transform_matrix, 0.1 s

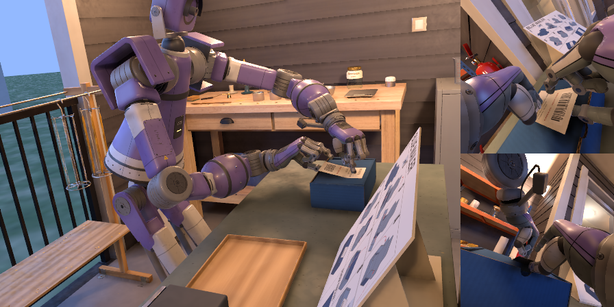R 522 -27 101, 91 1 -42, 41 -18 89, 16, tips 14 23 124, 15 65 125, 6 42 70, -10 41 65. L 593 -26 81, 26 -27 -93, -64 67 -37, 0, tips 21 -44 81, 17 -48 124, 6 -44 75, -10 -40 66. Base. Camera 763 -1093 468, -43 86 -28, 90 41 -11
right matrix: 0.063 0.412 0.909 0.522 0.984 -0.180 0.013 -0.027 0.169 0.893 -0.416 0.101; gripper: 0.016; thumb: 0.014 0.023 0.124; index: 0.015 0.065 0.125; middle: 0.006 0.042 0.070; ring: -0.010 0.041 0.065
left matrix: -0.723 -0.642 0.255 0.593 -0.691 0.672 -0.267 -0.026 0.000 -0.369 -0.929 0.081; gripper: 0.000; thumb: 0.021 -0.044 0.081; index: 0.017 -0.048 0.124; middle: 0.006 -0.044 0.075; ring: -0.010 -0.040 0.066
base: 0.000 0.000 0.000

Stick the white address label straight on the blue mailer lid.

right matrix: 0.062 0.414 0.908 0.522 0.984 -0.180 0.014 -0.026 0.169 0.892 -0.418 0.100; gripper: 0.017; thumb: 0.016 0.022 0.124; index: 0.015 0.066 0.126; middle: 0.006 0.043 0.073
left matrix: -0.722 -0.646 0.249 0.593 -0.692 0.674 -0.259 -0.025 0.000 -0.359 -0.933 0.074; thumb: 0.022 -0.045 0.081; index: 0.017 -0.049 0.125; middle: 0.006 -0.044 0.074
